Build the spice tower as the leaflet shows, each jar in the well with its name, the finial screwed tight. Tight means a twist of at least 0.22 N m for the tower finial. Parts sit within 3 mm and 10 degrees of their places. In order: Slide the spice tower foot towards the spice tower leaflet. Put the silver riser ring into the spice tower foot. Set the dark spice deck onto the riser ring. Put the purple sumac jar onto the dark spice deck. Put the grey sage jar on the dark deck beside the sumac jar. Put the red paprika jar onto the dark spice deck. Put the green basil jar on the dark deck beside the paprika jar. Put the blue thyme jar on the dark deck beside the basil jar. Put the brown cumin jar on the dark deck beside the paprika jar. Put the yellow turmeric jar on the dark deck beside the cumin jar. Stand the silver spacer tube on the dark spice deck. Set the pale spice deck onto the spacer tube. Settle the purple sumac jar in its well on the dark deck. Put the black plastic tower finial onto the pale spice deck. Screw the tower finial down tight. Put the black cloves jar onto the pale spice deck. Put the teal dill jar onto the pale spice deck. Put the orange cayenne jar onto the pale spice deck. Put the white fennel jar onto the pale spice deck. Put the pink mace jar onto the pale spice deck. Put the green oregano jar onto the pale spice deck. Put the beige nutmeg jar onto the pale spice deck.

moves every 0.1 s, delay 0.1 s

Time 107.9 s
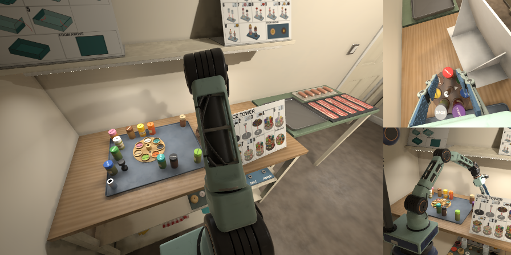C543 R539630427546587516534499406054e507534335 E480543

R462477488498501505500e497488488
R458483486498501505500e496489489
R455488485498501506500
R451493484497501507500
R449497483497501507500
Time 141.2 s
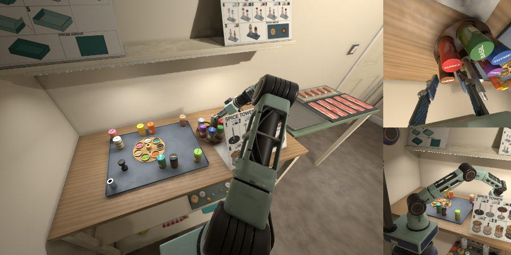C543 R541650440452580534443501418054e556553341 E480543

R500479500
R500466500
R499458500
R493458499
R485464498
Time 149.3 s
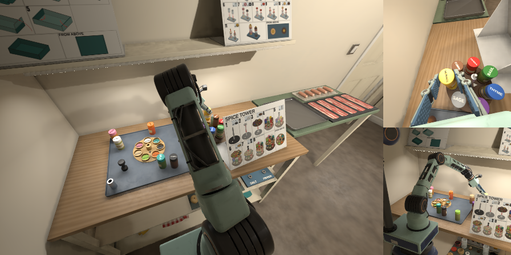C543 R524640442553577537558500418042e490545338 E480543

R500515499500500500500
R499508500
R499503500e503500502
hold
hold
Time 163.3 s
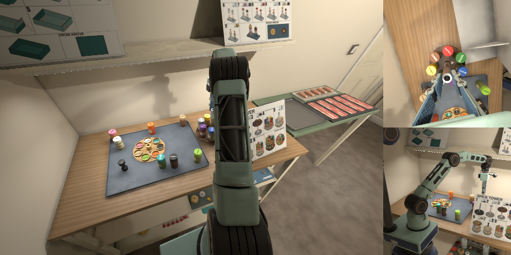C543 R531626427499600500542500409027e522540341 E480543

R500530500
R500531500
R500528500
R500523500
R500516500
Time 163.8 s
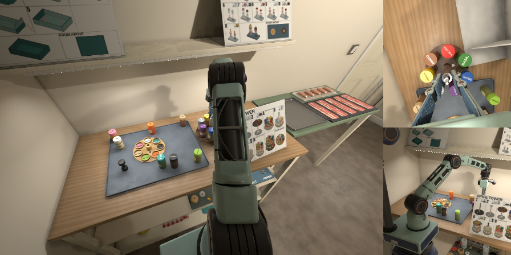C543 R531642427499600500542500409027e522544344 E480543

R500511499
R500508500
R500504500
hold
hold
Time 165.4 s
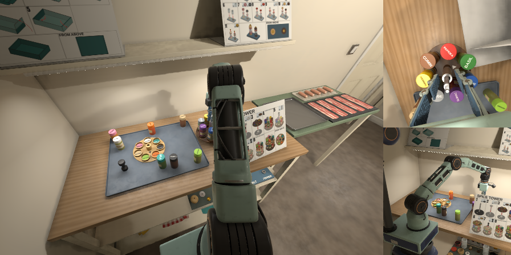C543 R531648427499600500542500409047e522546346 E480543

R487478495501500500500
R476476491
R464480488501499498500
R455488485501499497500
R452496484501499496500
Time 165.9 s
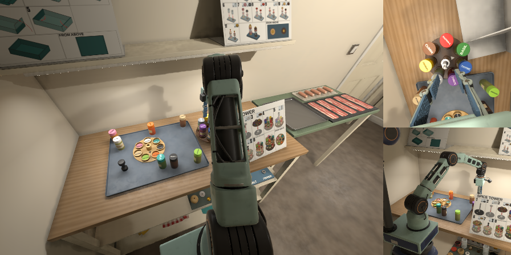C543 R520637423500600502543502410047e516538340 E480543

R451501483501498496500
R451505483501498496500
R451508483501499496500
R452510484502499496500
R452511484502498496500
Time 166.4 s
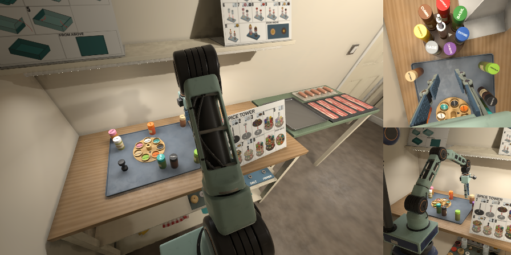C543 R494638414508600504545500411047e500532332 E480543

R452511484502498496500
R451513483502498496500
R452513483502499496500
R452513484502499496500
R452513484502498497500
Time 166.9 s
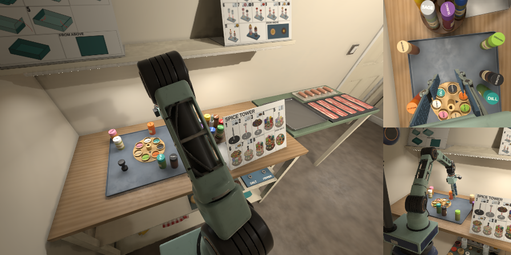C543 R467645405516598509548500412047e483535326 E480543

R453515484502498497500
R455514484502499497500
R456514485502499498500
R465514488501499499500
R473514491
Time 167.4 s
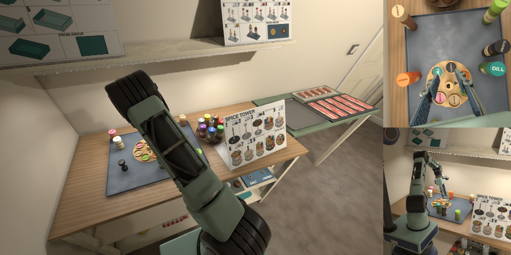C543 R441652396522597513550500413047e467544321 E480543

R483512495
R493509498
R499505500
R500502500
R500501500500500500500
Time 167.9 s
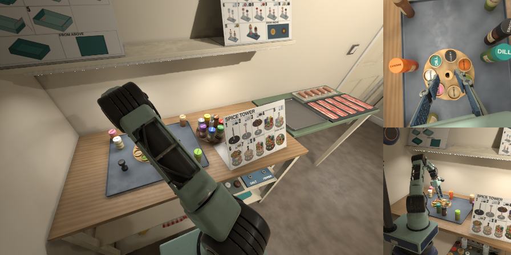C543 R433658394522597513550500414047e462549321 E480543

R500501500
hold
hold
R500508500
R500516501
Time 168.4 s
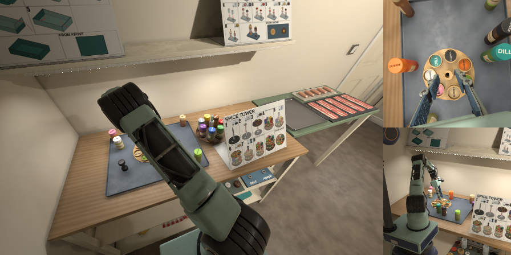C543 R433659394522597513550500414047e462550321 E480543

R499520501
R499518500
R500514500
R500508500
R500504500
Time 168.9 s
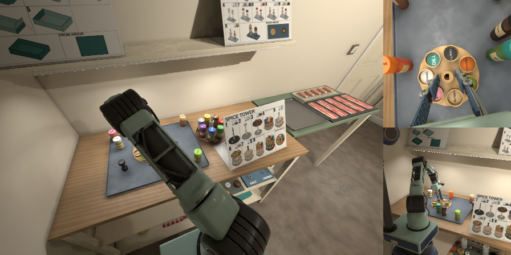C543 R433668394522597513550500414047e460555323 E480543

hold
R500500500
hold
R500499500500500500475
R500500500
hold
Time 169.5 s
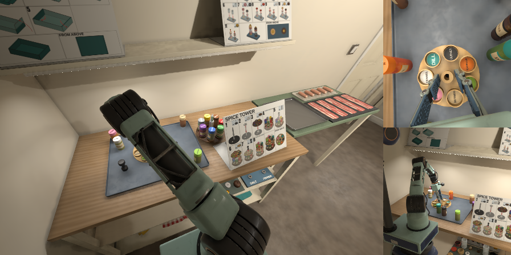C543 R433668394522597513550500414040e460555323 E480543

hold
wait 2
R501499500
R502490501
R505480502
R513468504e514478499
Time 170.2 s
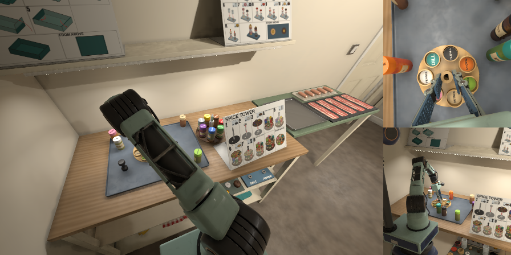C543 R433667394522597513550500414031e461554323 E480543

R521462507
R528461510
R535465512
R539469513
R541472514
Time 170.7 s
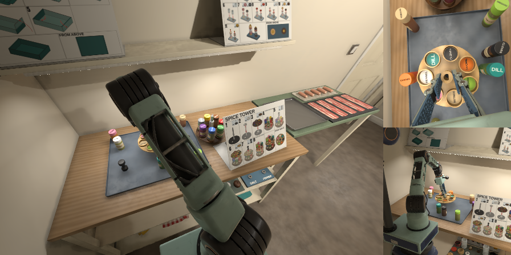C543 R446648398522597513551501414031e471541322 E480543

R542475514
R543476515
R544478515
R545479515
R544481515
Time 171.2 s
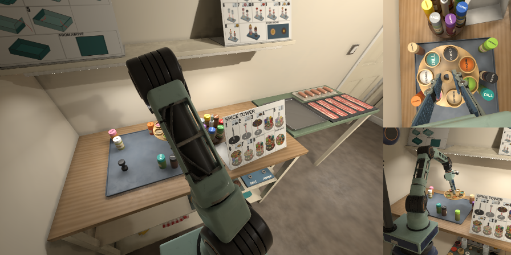C543 R470634406522597513550500414031e483531322 E480543

R544481515
R545482515
R546482516
R547483516
R547484516
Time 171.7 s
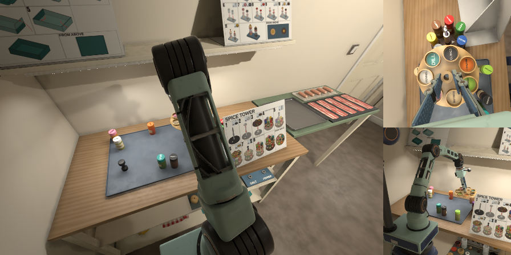C543 R494624415522597513550500414031e495527324 E480543

R547486516
R546488516
R544492515
R540497513
R531505510
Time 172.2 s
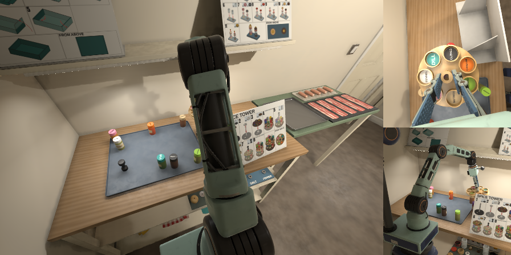C543 R520618423522597513550500414031e506528329 E480543

R521512507
R509512503500499499500
R502508501
R499504500
hold
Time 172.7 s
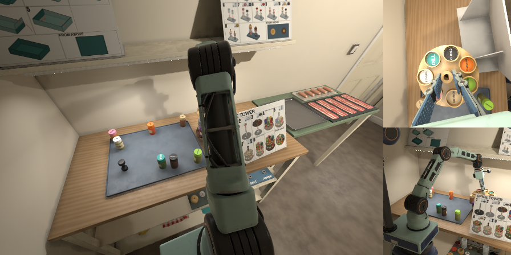C543 R530622427522597513551500414031e510531333 E480543

hold
hold
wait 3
R501505499500499500500
R501510499500497500500
R501511499
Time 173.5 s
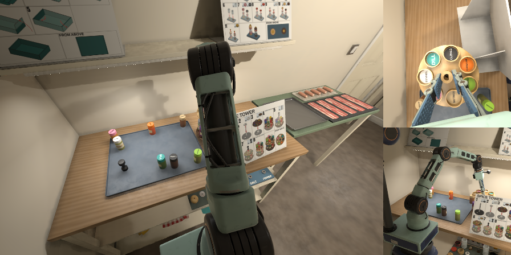C543 R530624427522597513552500415031e510531333 E480543

R500509499
R500508500
R500507500
R500506500
R500505500
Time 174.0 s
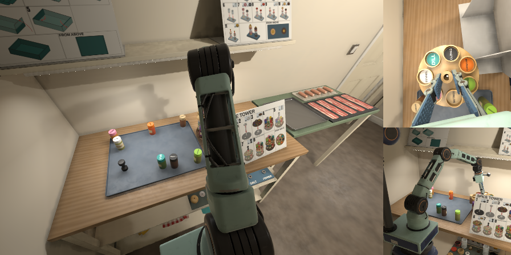C543 R530629426522597514553500415031e509532334 E480543

hold
hold
hold
R500507500
R500514500
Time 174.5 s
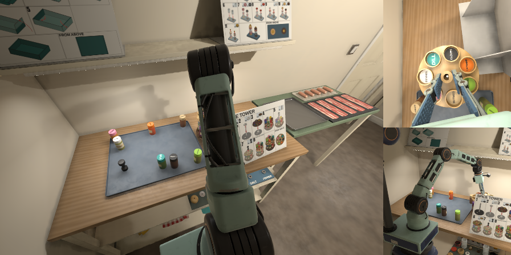C543 R530631427522597514553500415031e509533335 E480543

R500515500
R500512500
R500509499
R500506500
R500503500
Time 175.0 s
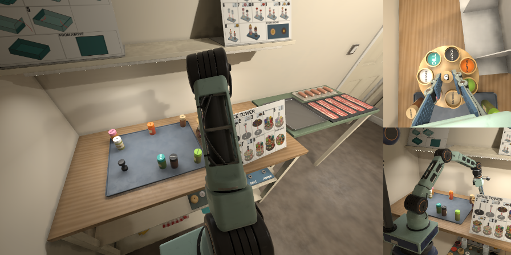C543 R530638426522597514553500415031e509535337 E480543

R500502500
hold
hold
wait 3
R500502500500497501500
R500502500500495501500
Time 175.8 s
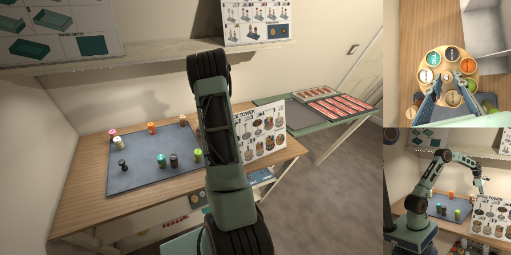C543 R530638427522597514553500415031e509535337 E480543

hold
hold
R500500500
hold
hold
hold
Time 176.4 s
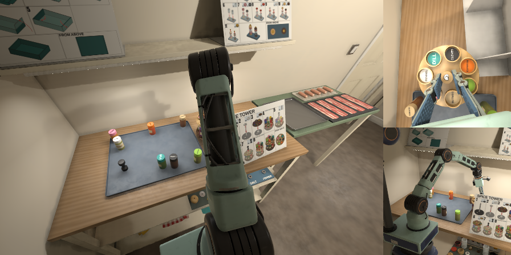C543 R530638427521597515557500418031e510535336 E480543

hold
hold
hold
hold
R500500500500500500519
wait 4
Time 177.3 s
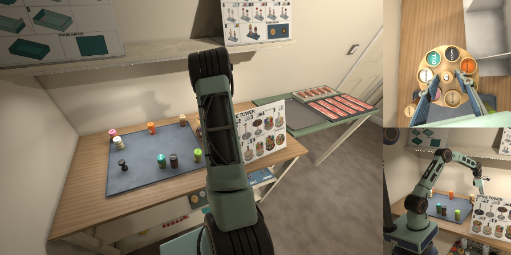C543 R530638427521597515557500418050e510535336 E480543

R499495499
R497488498500499499500
R490486493502499496500
R481489487506500491500
R475493484508501489500
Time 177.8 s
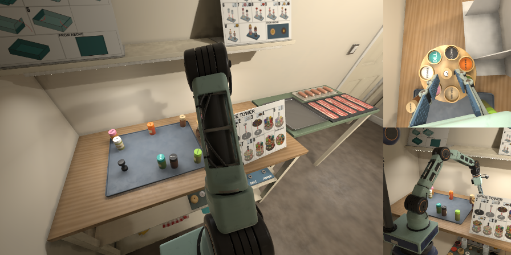C543 R527634424525595518558500418050e507532333 E480543

R475497484508501488500
R478501485508500487500
R478503486508500487500
R479503486508501488500
R479504486508501488500
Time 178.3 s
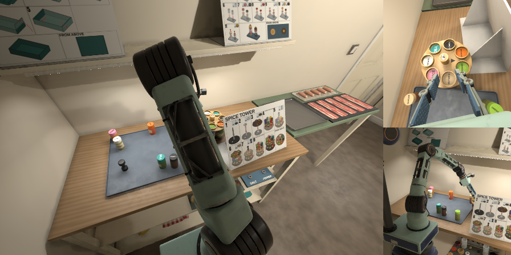C543 R514633416545583532557500418050e487528321 E480543

R480505486508500488500
R480507487508500487500
R481511488508500488500
R482516488508501488500
R487521491509501488500
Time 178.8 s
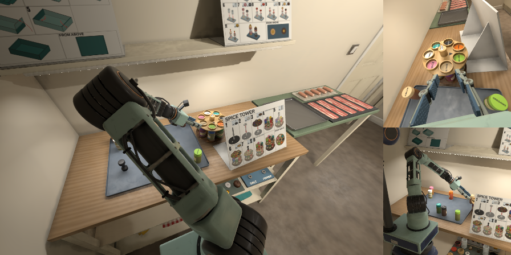C543 R504638409562565543557500418050e463537310 E480543

R492527496508500488500
R500529501506500491500
R507526505503500496500
R510519505
R508510504
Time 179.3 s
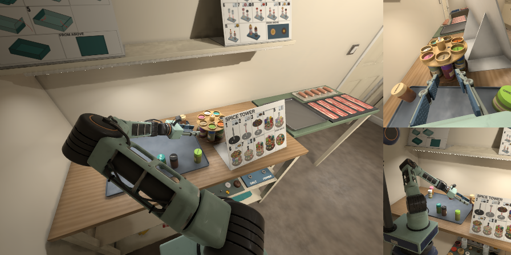C543 R503652408572550549556500417050e446560306 E480543

R504504503
hold
R501501501
hold
R500500500
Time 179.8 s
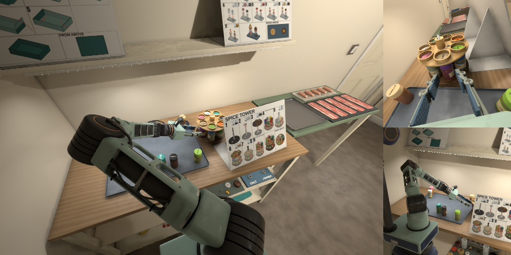C543 R504654409571550549556500417050e446562308 E480543

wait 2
R501500500
R504503502
R508506505
R511508507e504506511
R512509508
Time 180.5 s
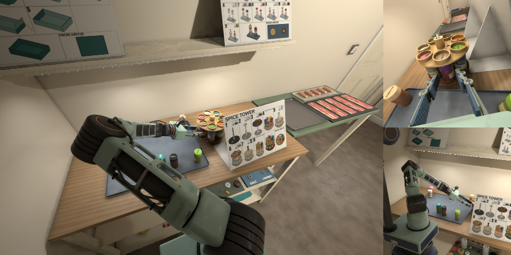C543 R507655411572550549556500417050e447564310 E480543

R511508507
R509506506
R507505505
R506504504
R504502503
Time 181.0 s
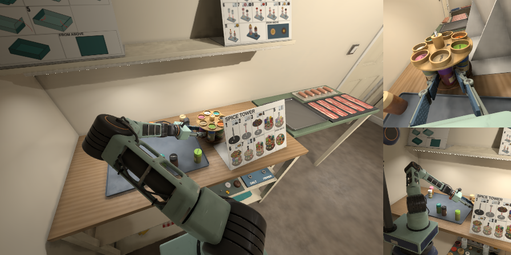C543 R512659414572550548556500417050e448567314 E480543

R501500501
hold
hold
R500500500500500500489
hold
hold
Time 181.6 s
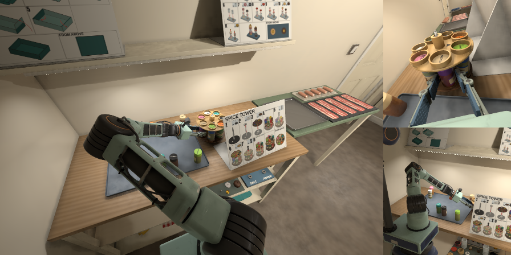C543 R513659415571550549556500417048e448567315 E480543

hold
R499500500
R499500501500501500495
R498500502500502500500
R498500502500503500500
R499500502500503500500
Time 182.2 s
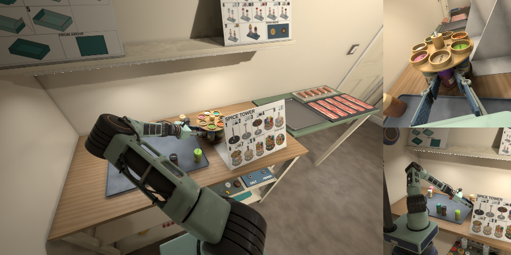C543 R512659415572550547555500416043e449568316 E480543

R499500502500502500500
hold
hold
R499500500500500500500
hold
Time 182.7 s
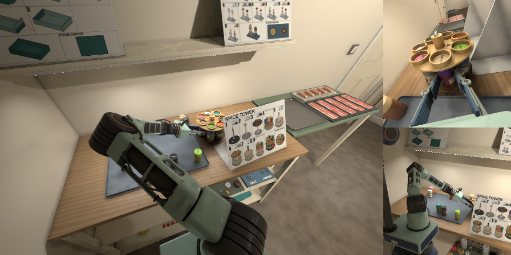C543 R512659416574550545552500414043e450568318 E480543

hold
hold
R500500500500500500514
R500500500500500500507
hold
hold
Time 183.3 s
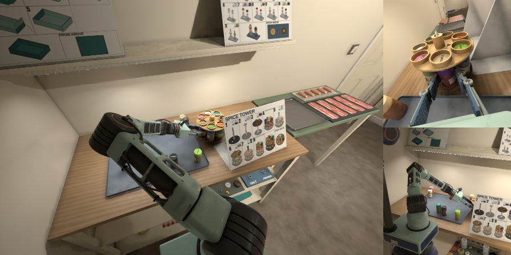C543 R512659416574550545552500414053e450568318 E480543

R496497497
R488492493
R477487487500500501500
R467483481499499503500
R459484477497497505500
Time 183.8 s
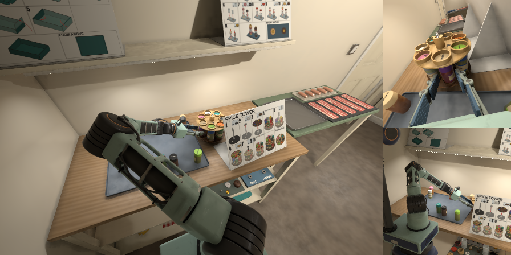C543 R506656413574550545552500414050e449565314 E480543

R455490475495495507500
R452495475493494509500
R452498475491493511500e514465488
R452499475489491513500e521462492
R453498475488490514500e524464496
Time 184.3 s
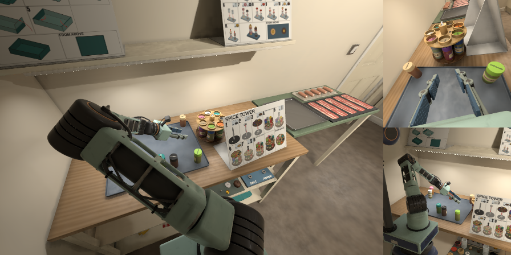C543 R481651399560565546561500420050e451547302 E480543

R451498475487490514500e527467500
R450498475486490514500
R451498476485489514500
R451498475484489514500
R451498475484489513500
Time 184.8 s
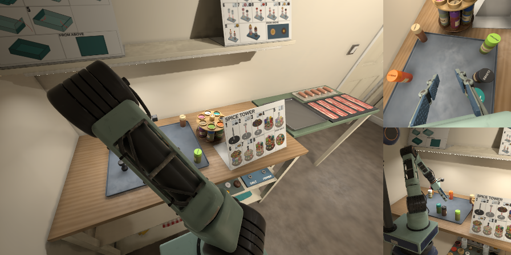C543 R454649385532587537575500434050e464531302 E480543

R451499475484489511500
R451499475484490510500
R451499475484491510500
R452500475486492509500
R455501477488493507500
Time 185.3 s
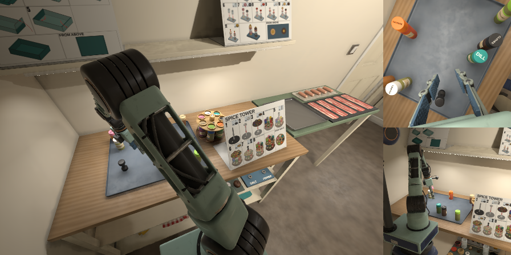C543 R427648371508599513587499451050e471529309 E480543

R460503479491494505500
R468505484495497503500
R479506489
R490508495
R497506499
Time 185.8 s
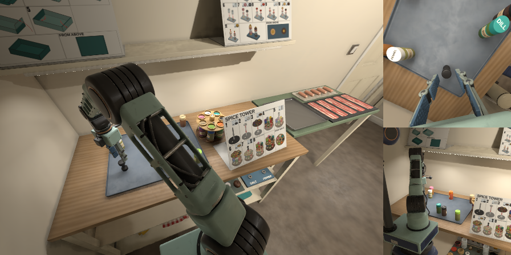C543 R408650360501600500591500458050e467536312 E480543

R500504501
hold
hold
R500500500
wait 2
R500507499500500500497
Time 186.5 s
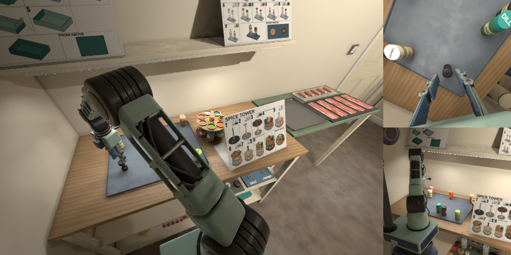C543 R407652360500600500591500458050e466537313 E480543

R500514499
R500517500
R500516500
R500512500
R500507500
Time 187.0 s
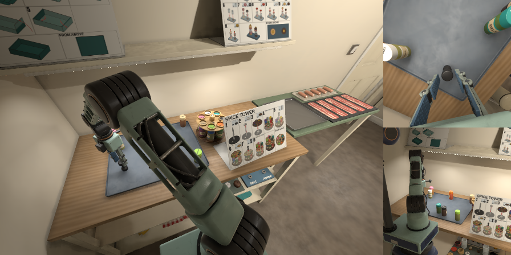C543 R407658360500600500591500458047e464540314 E480543

R500503500
hold
hold
R500500500500500500477
hold
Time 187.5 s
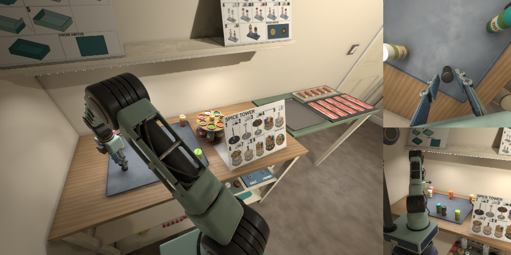C543 R407660360500600500591500458047e464541314 E480543

hold
hold
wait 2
R501499500
R504491501
R510481502
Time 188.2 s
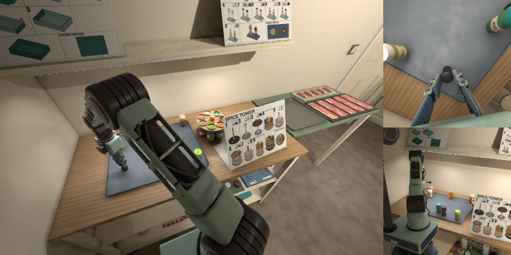C543 R407660360500600500591500458032e464541314 E480543

R522473505500498500500
R534470508499496500500
R542472510499494500500
R546475512499493499500
R548478514500492499500
